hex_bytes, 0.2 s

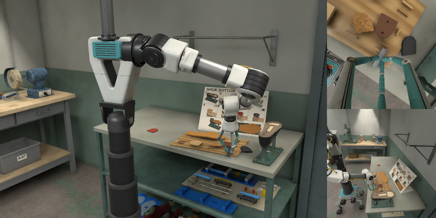R 341 677 1511, 9 97 24, 89 3 -45, 4, tips 0 -14 199, 4 4 199, -4 4 199. Base. Camera 1501, -1 27 96, 100 3 0

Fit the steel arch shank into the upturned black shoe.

81E80479E800800800F94800800800800800800800800800800800800
